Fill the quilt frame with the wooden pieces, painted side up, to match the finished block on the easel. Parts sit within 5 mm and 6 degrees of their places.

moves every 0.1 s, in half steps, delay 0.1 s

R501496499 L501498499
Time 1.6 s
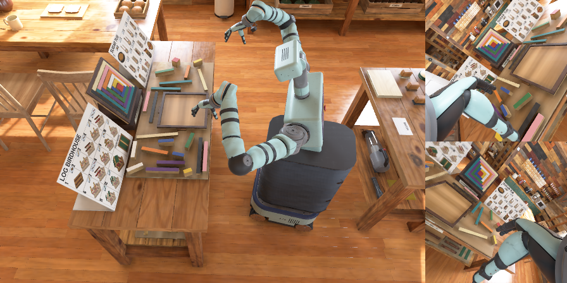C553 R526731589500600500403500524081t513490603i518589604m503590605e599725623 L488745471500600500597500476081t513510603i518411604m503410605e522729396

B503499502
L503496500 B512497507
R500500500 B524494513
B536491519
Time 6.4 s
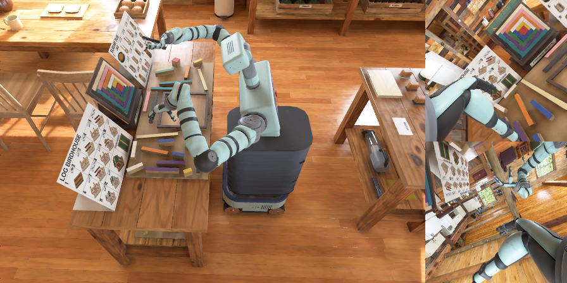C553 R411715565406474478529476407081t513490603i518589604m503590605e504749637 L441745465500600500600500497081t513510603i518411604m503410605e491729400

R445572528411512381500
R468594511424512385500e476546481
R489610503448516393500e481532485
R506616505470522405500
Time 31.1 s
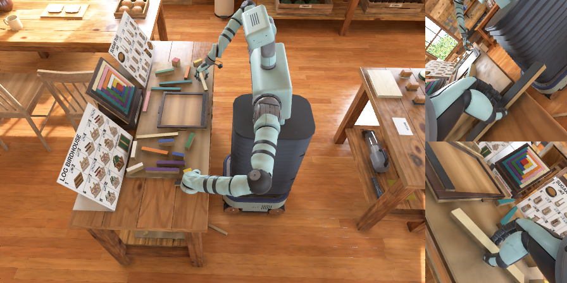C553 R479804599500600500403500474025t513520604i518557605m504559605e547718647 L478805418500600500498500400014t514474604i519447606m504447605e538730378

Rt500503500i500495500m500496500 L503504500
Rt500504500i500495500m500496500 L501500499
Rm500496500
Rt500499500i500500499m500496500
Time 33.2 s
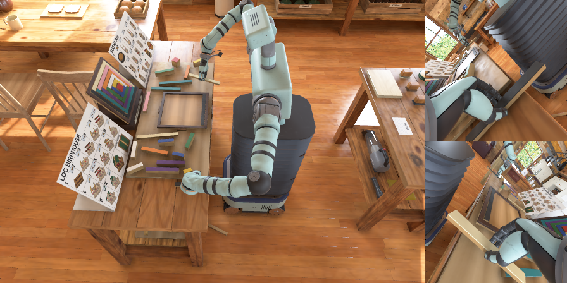C553 R483792586499600500466500406015t512524604i518551605m503552605e542718646 L477807418500600500498500400014t514474604i519447606m504447605e537732378

R508522483499460499500
R507538490500480500500e476538494
R504542496500492500500
R503536500
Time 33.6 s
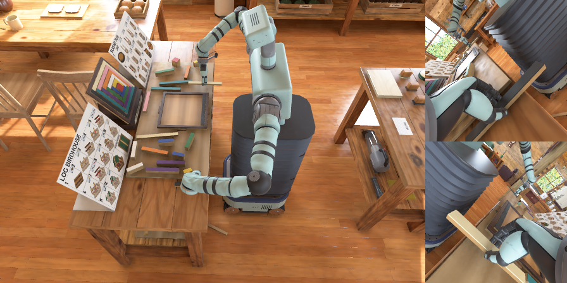C553 R484798582500600499496499400015t512524604i518551605m503552605e536727646 L477807418500600500498500400014t514474604i519447606m504447605e537732378

R503524503
R501510501
hold
hold
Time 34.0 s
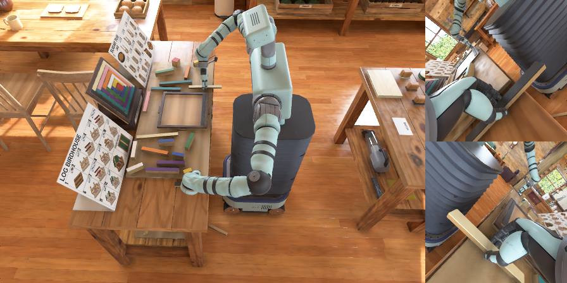C553 R484804582500600499497499400014t512524604i518550605m503552605e535731645 L477807418500600500498500400014t514474604i519447606m504447605e538732378

Rt502514496i499490497m500497499 L501498501t501487496i499509497m500505498
Rt501505499i500497499m500499500 L501500501t500495499i499503499m500502499
Rt500499500i500501500m500501500 Lt500501500i500499500m500499500
Rt500499500i500501500m500501500 Lt500501500i500499500m500498500
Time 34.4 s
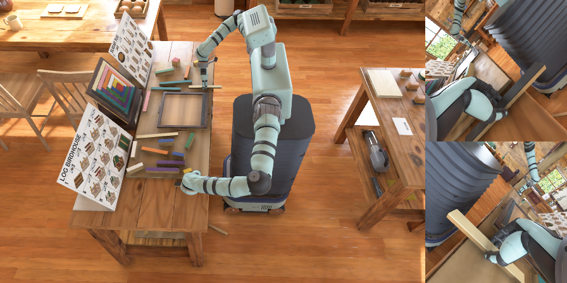C553 R484804582500600499497499400016t512523605i517551606m503552605e535731645 L477807418500600500498500400016t513475605i518447606m504447605e537732378

Rt500498500i500502500m500502500 Lt500501500i501498500m500497500
R501494501t500498500i500502500m500503500 L503494500t500502500i500497500m500497500
R501480501t500495500i500507500m500506500 L501480501t500505500i500494500m500493501
R501464501t501493500i500510500m500509500 L501462501t500508500i499492500m500491500
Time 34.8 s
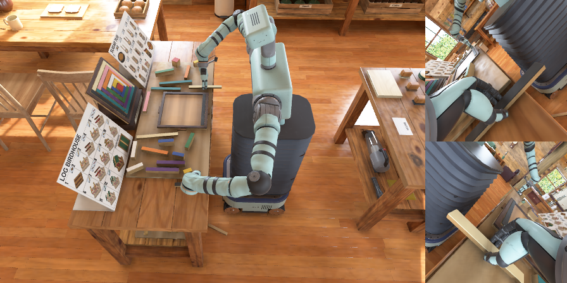C553 R484803582500600499497499400021t512521605i518553606m503554605e535731645 L477806418500600500498500400021t513477605i519444606m504444605e538732378

R503456500t501496500m500507500 L503442500t500506500m500493500
R503454500 L504432501m499497500
R500470500 L501454501i500499500
R501490501 L501484501
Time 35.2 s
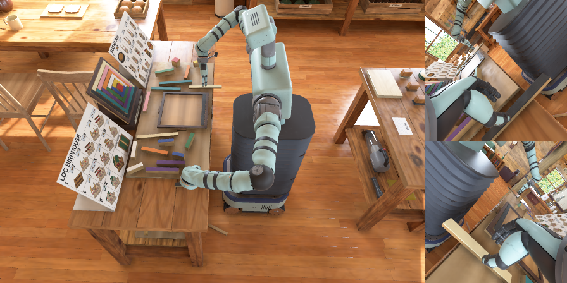C553 R484794582500600500497500400034t513516605i518562606m503562605e537726646 L478794418500600499498499400034t513484605i518437606m504437605e539723378

Lt499500500
hold
hold
hold
L504496498
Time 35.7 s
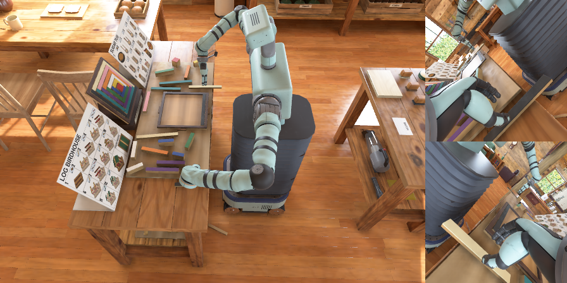C553 R484794582500600499497499400034t513516605i518563606m503562605e537725646 L477794418500600500498500400034t512484605i518437606m503437606e539722378

hold
hold
hold
B497501500
B489503500
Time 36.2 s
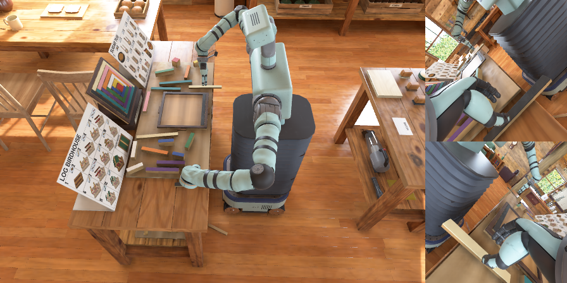C553 R484794582500600499497499400034t513516605i518563606m503562605e537725646 L478794418500600500498500400034t512484605i518437606m503437606e539721378

B477505500
R510494498501500501500 B466508501
R513492498 B456510501
B448512501
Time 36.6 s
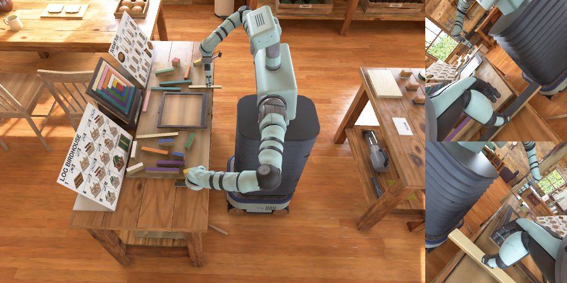C553 R492794579500600500497500400034t513516605i518563606m503562605e546725643 L486794416500600499498499400034t512484605i518437606m503437606e549721376

L504498498 B443513501
B440514501
B439514501
B441514500
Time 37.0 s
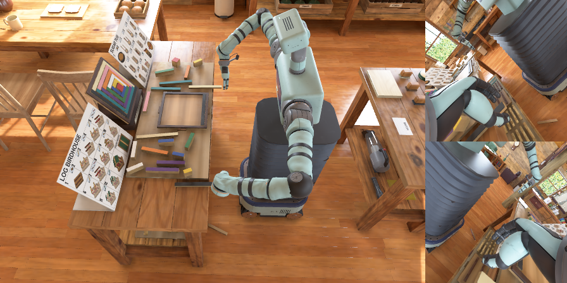C553 R518794572500600500498500400034t513516605i518563606m503562605e570725637 L512794409500600500498500400034t512484605i518437606m503437606e573721369

B446513500
B453511501
B462509501
B472507500
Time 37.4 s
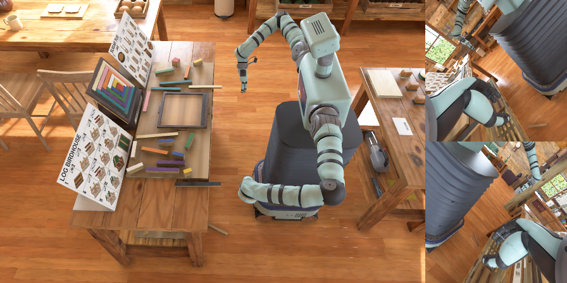C553 R542794566500600500498500400034t513516605i518563606m503562605e593725630 L537794402500600500498500400034t512484605i518437606m503437606e597722363

B484504500
hold
hold
hold
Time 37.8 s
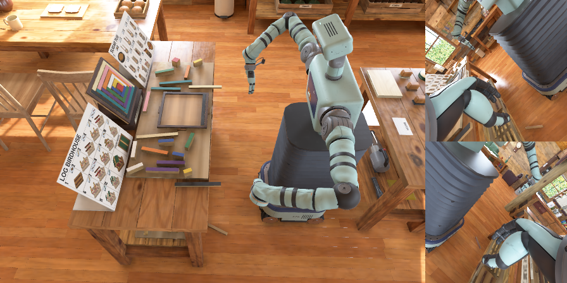C553 R550793563500600500498500400034t513516605i518563606m503562605e601725628 L545794400499600500498500400034t512484605i518437606m503437606e605722361

hold
hold
hold
hold
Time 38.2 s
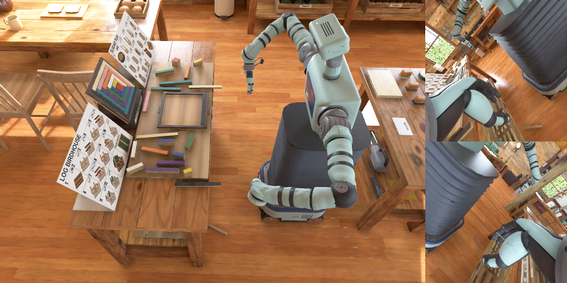C553 R549794564500600500498500400034t513516605i518563606m503562605e601725628 L544794400500600500498500400034t512484605i518437606m503437606e605721361

hold
R494502503509492508500 L495500506492508509500
R490504508518482519500 L492504512481518518500
R485506513528470528500 L488510519472528528500
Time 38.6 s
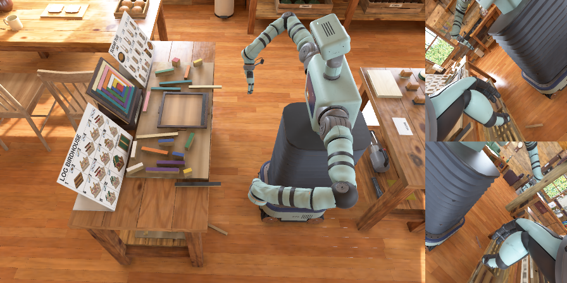C553 R548794564498600503500503400034t513516605i518563606m503562605e601725628 L543794400497600497496497400034t512484605i518437606m503437606e605722361

R481510518537462536500 L483514522464536537500
R478512518539460541500 L478514524461540540500
R477512517540460542500 L480516525459540539500
R478512518540460542500 L478516524458540540500
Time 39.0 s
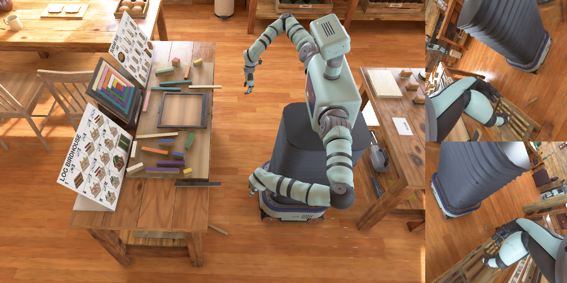C553 R543797568469592523522531407034t513516605i518563606m503562605e598727627 L538798404469592477475469408034t512484605i518437606m503437606e603724361

R477514519540458542500 L478516524459540542500
R478516521540458542500 L480518522461540540500
R478516521540460542500 L480520519459540542500
R477516522540460542500 L480518519459540542500
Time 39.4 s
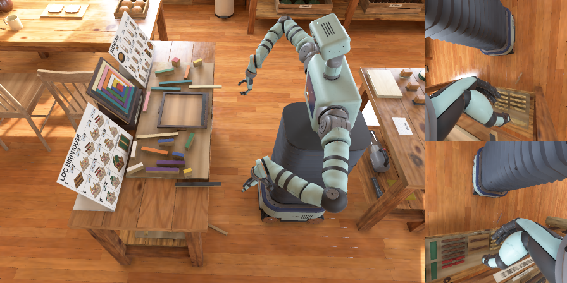C553 R536800573434568533533565432034t513516605i518563606m503562605e598731627 L532801409435568467465434433034t512484605i518437606m503437606e600734362

R476516524542460541500 L478518518459540542500
R477516525542460541500 L478520518459538542500
R477518525540458542500 L478522518458538540500
R476518527540458542500 L477522517458540540500
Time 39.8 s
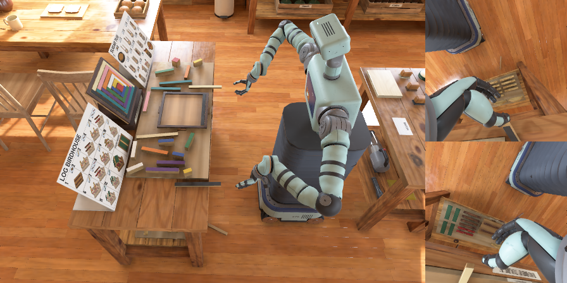C553 R529803578409534524525591466034t513516605i518563606m503562605e601738627 L525805414409534476475409467034t512484605i518437606m503437606e601748364

R473518524537462539500 L472520513462538539500
R465512517528472528500 L465516509472526528500
R457506512519482518500 L458510502482516516500
R458504505 L459506498490508508500
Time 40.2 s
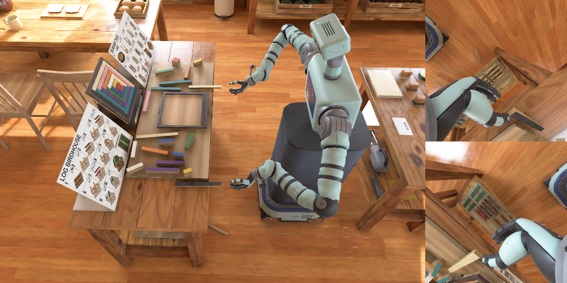C553 R522805582400504503504600496034t513516605i518563606m503562605e604743627 L518808418400503496497400496034t512484605i518437606m503437606e602758368

R468500503 L470502497
R485498502 L486498498
R497496500
hold
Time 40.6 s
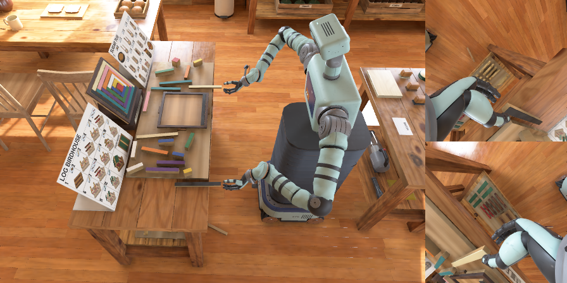C553 R514806583400501499501600500034t513516605i518563606m503562605e601745626 L510809418400500500500400500034t512484605i518437606m503437606e598760370

hold
hold
hold
R501498499 L500498500
hold
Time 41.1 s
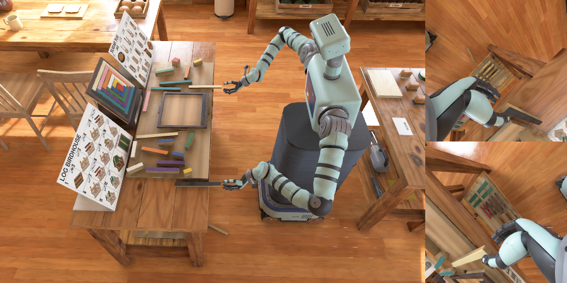C553 R514806583400501499501600500034t513516605i518563606m503562605e601745626 L511809418400500499500400500034t512484605i518437606m503437606e598760370

R503498500 L501498499
hold
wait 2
R486496501500500503500t500507500i500494500m500495500 L475498501t500494500i500506500m500506500
R472496501 L449498500
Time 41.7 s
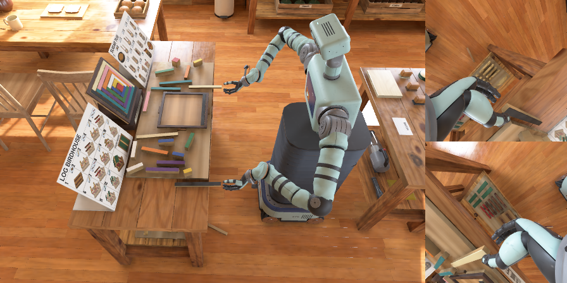C553 R514806583400501499501600500034t513516605i518563606m503562605e601746626 L510809418400500499500400500034t512484605i518437606m503437606e598760370

R465498500i500494500m500495500 L449498500t500494500i500506500m500506500
R466498499t500505500i500494500m500495500 L462496500t500495500i500507500m500506500
R479496500t500505500i500494500m500495500 L479496500500498500500t500495500i500506500m500506500
R493496499i500494500m500495500 L493496499t500495500i500507500m500506500
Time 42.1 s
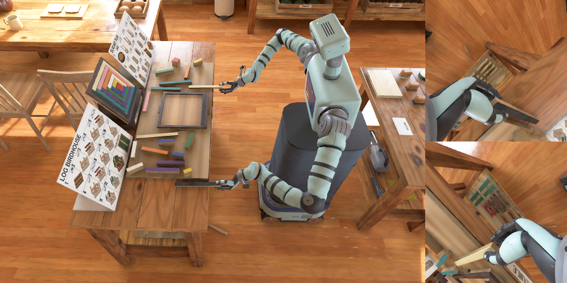C553 R507806583400500499500600500021t513523605i518556606m503557605e597748624 L500809418400500499500400500021t513477605i518444606m503444606e591761373

Rt500505500i500493500m500495500 L499496499500500500500t500495500i500507500m500506500
Rt500505500i500494500m500495500 Lt500495500i500507500m500506500
Rt500501500i500495500m500495500 Lt500499499i500503499
Ri500499499m500495500 Lt502483494i499511495m501505497
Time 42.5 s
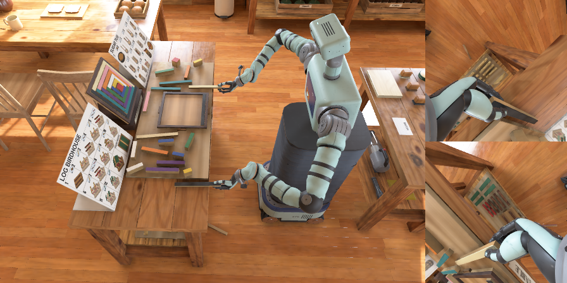C553 R506806583400500499500600500011t513527605i518550606m503551605e596748624 L498809418400500499500400500010t513474605i518451606m503451606e590761373

R500496500t501517494i499488495m500495498 Lt504468484i498520490m501509494
Rt504533484i499479489m501492495 Lt506459475i498526485m501513492
Rt506542474i498472484m501488492
Rt506540475 Lt506461476
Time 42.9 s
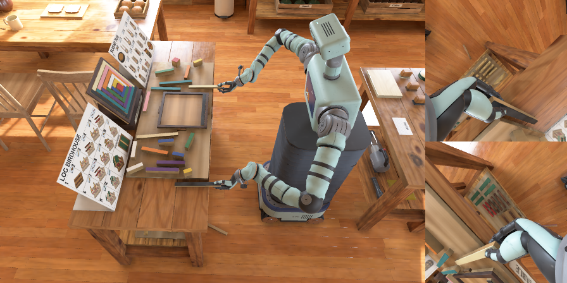C553 R505806583400500499500600500008t513528605i517548605m503548605e596748624 L498809418400500499500400500007t513472604i518453605m504452605e590761373

Rt506539476 Lt506462477i498526485
hold
R503494500 L503494500
R503490500 L503490500
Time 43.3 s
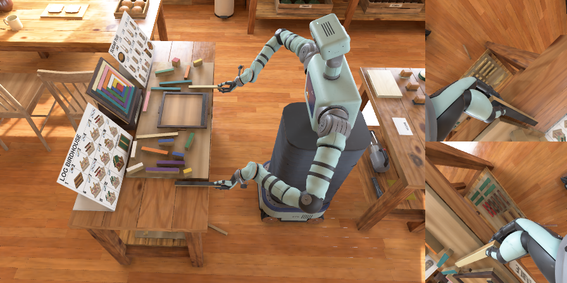C553 R505806583400500499500600500006t513529604i518548606m504549605e596748624 L498809418400500499500400500007t512471604i518452605m504452605e590761373

R503482500 L503482500
R503474500 L501474501
R501466499 L501466501
R500460500 L501460499
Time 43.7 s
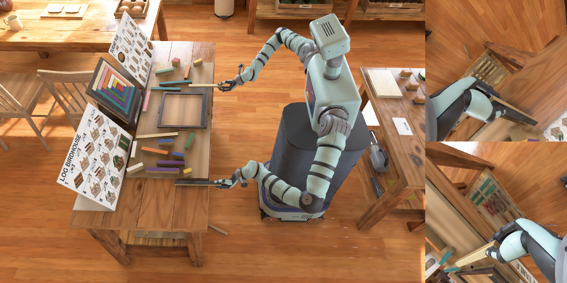C553 R506803583400500499500600500006t513529604i518548606m505549605e596745624 L498806418400500499500400500007t512471604i518452605m504452605e590759372

R500462500 L501462499
R501468501 L501468501
R501480499 L501480501
hold
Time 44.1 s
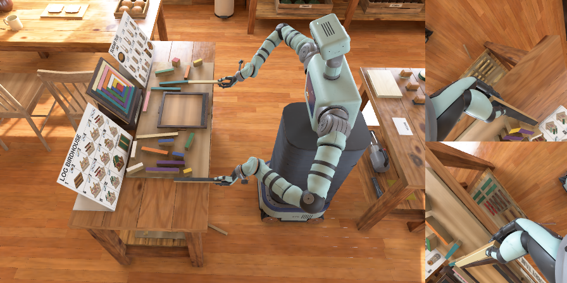C553 R505795583400500499500600500006t513529604i518548606m505549605e596740626 L498798418400500499500400500007t512471604i518453605m504452605e589755370

L501496499
hold
R503496500
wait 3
L503496500
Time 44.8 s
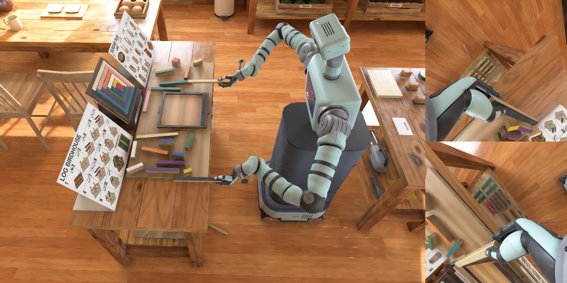C553 R505795583400500499500600500006t513529604i518548606m505549605e596739626 L498798418400500499500400500007t512471604i518453605m504452605e589754370

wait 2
R513486498496504496500 L513486504504496496500
R525472496488512489500 L526472504511490491500
R542452492482520481500 L543452504518484484500
R556436489475526474500 L558436507523478478500
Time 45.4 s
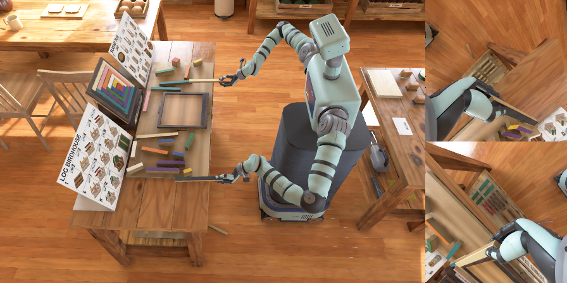C553 R508792583400504503503600495006t513529604i518548606m505549605e597737626 L501795418400504495496400496007t512471604i518453605m504452605e590752369

R564430486469532469500 L566426508527472473500
R563430484464536465500 L567424510530470470500
R552438485466536463500 L557432511532468467500
R539450487466536463500 L546440512534466466500
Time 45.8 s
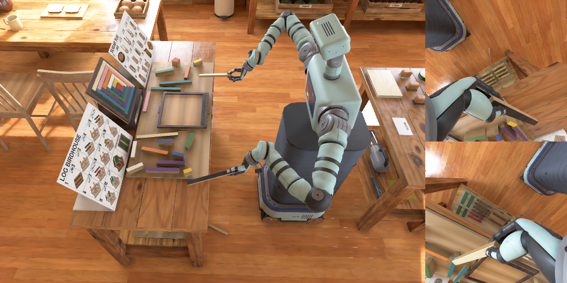C553 R521779580407528522521593470006t513529604i518548606m505549605e600721628 L515781419406526479480405475007t512471604i518453605m504452605e590739365

R528458485463536464500 L533452514535466464500
R522464485463536464500 L525460514536464463500
R519470485463536464500 L520466513536464463500
R518478484463536464500 L519472512538464464500
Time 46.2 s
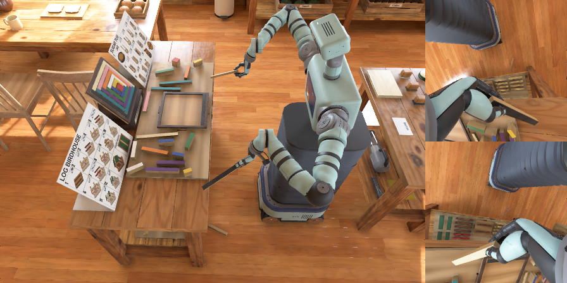C553 R529771577427559533532573440006t513529604i518548606m505549605e600713627 L524772422424556467467423445007t512471604i518453605m504452605e588727365

R513494482466536463500 L516486515538464464500
R509512478466536463500 L511504518538464464500
R503530476463536464500 L505524521536464463500
R502542474464536465500 L503538524536464463500t511467481i497525486
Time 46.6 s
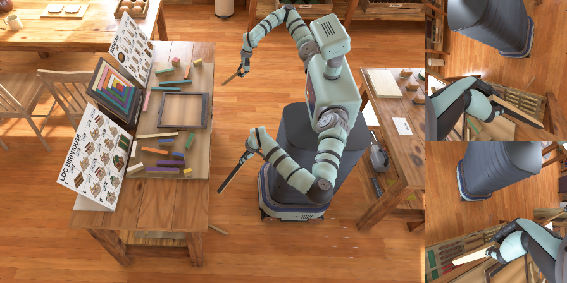C553 R532771573456584530527545415006t513529604i518548606m505549605e597714626 L528770425453583470469452418003t509468603i519453605m503452605e587725366

R502548474467534468500 L503546524537466466500t512474487i497520490m501511494
R503554476470532470500 L504554522533468470500t513476488i497519490
R504564474475524477500 L505564524526474475500t513476488
R507578474482518484500 L507576525520482481500t513472485i496521489m501512494
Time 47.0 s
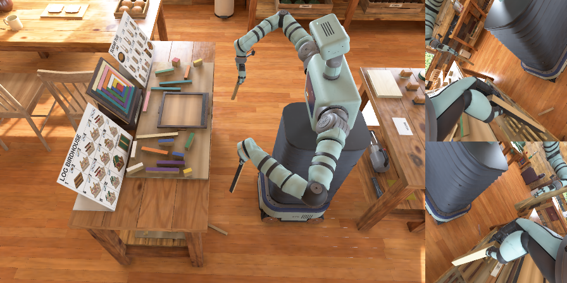C553 R533783567486598514510515402006t513529604i518548606m505549605e592722625 L529782431484598486484483403003t508468603i520453605m503452605e585733367

R507588474488512489500e480554490 L508588524514488488500t513469482i496524486m501513493
R509594473491508492500t508539476 L508594524510490492500t514466478i496526484m501514492
R510596471494508495500 L510596525507492495500i496527484
R511596473496506496500 L511596526506494497500
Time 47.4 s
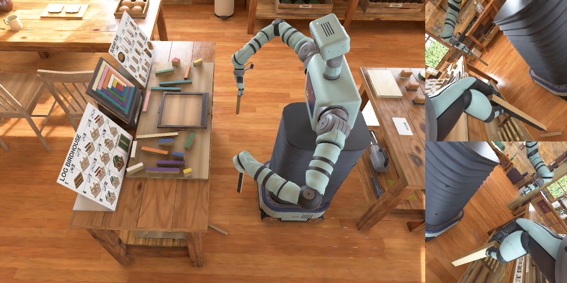C553 R535803560497600504501504400006t513529604i518548606m505549605e588735623 L531802437497600497494496400003t509468603i519453605m504453605e584747370

R516596471496504499500 L517598526504496498500i497529483m503508496
R518594471497502500500 L520596526501498499500t512467479i497531481m503505497
R523594469 L523596529
R525594469 L525594529t507468480i497534479
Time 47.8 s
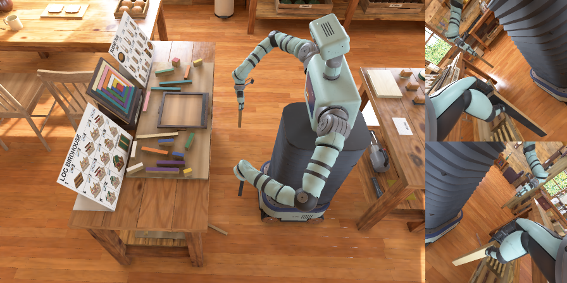C553 R537825554500600500498500400006t514529604i518548606m505548605e586750619 L534824443500600500497500400000t515467603i519449607m504458602e585761376

R525594469 L525594529
R524592468e500560462 L525594529m500501500
R524592468e499560459 L527594530
R525592469e506564454 L527594530
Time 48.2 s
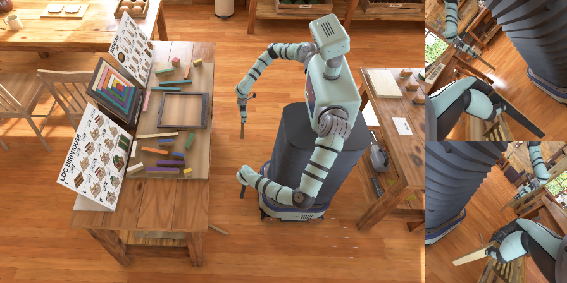C553 R542847546500600500498500400006t514529604i518548606m505548605e586765611 L540846449501600500497500400000t517467603i518449607m504460601e588775384

R525592469e509564449 L525594529
R524592471e511562443 L524592527t504468480m499500500
R521588471e511560440 L525590526
R519578474e511552440 L521580525
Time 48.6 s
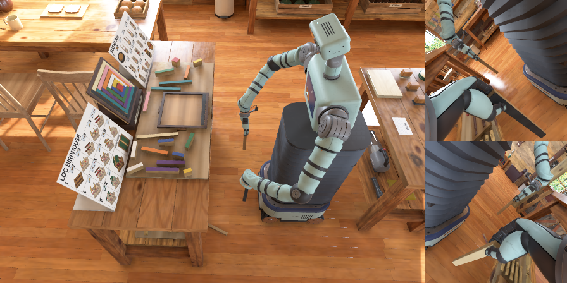C553 R548868540501600500498500400006t514529604i518548606m505548605e588779600 L545868456501600500497500400000t517467603i518449607m504460601e591786396

R515556481 L516556518t504468480i497535478m500499501
R511534488 L512534511
R508516494 L506516505
hold
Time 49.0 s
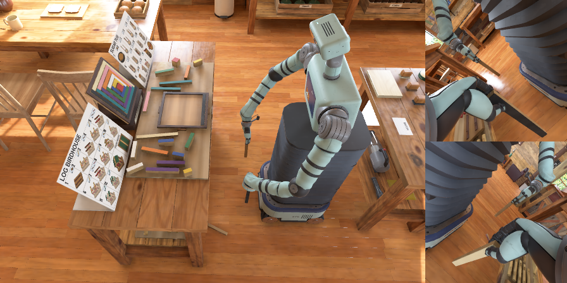C553 R551882535500600500498500400006t514529604i518548606m505548605e590787589 L549882460500600500497500400000t515467603i519449607m503459602e592792406

R500496500 L501496501
hold
hold
hold
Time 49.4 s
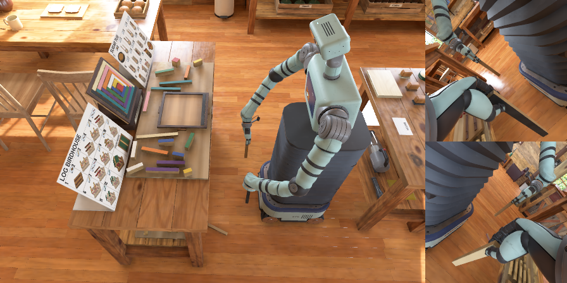C553 R551883535500600500498500400006t514529604i518548606m505548605e590788589 L549883460500600499497499400000t514466602i519449607m503459602e593793407

hold
L500496500
hold
L500498500t505469481i496535477m500499501
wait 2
R501500499 L503500500t504474486i496532481m500497501
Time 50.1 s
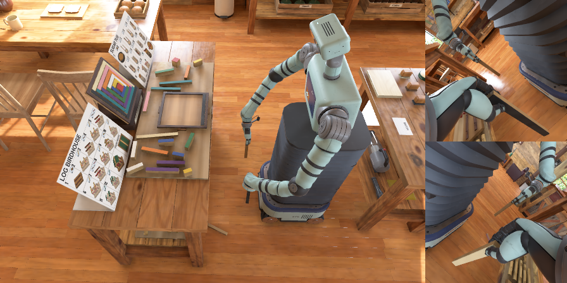C553 R551883535500600500498500400006t514529604i518548606m505548605e590788589 L549883460500600500497500400000t514466602i519449606m503458603e592793407

R503508500e506518497 L503508500t504479490i497529484m500496502e504516504
R503520500499502499500e510534501 L503520500501500499500e507532501
R503532500e507546504 L503532500m500499501e503542494
R503540500501500499500e506552505 L500540500t506478490m501502500e500546494
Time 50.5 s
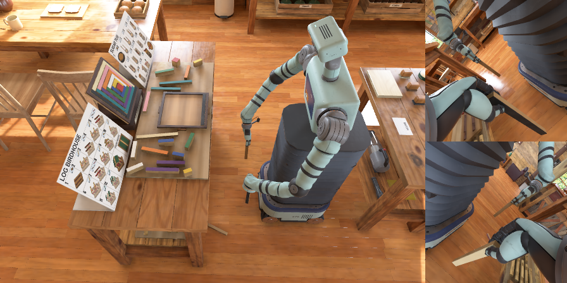C553 R551887535501600500497500400006t514529604i518548606m505548605e591792588 L549887460501600500497500400003t512467603i518450606m503454605e593796407

R503548500e504556501 L501546499e498550496
R503548500e501554501 L503548500e497550497
R501542501e500550506 L503542500500500500500t507476489i498527485e497548494
R503538500e499548510 L503538500e495546490
